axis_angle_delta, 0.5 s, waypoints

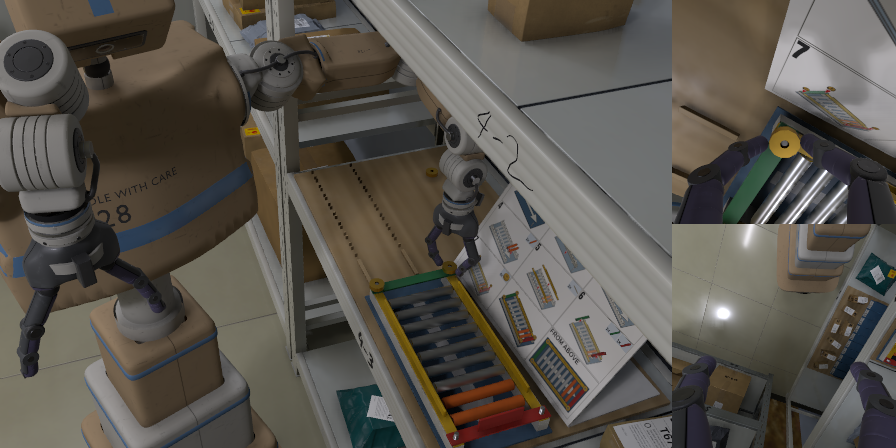R 368 -179 453, 0 0 -100, 0 100 0, 126, tips 0 -74 146, 0 74 147. L 258 531 67, 0 0 -100, 97 23 0, 31, tips 0 24 146, 0 -23 146. Base. Camera 946 -302 1046, -60 48 -64, 62 79 0

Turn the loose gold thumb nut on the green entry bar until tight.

right position: 0.0 0.0 0.0
left position: -0.1 0.0 0.0; rotation: 0.00 0.00 1.00 68.3; gripper: 3.2; thumb: 0.0 0.0 0.0; index: 0.0 0.0 0.0
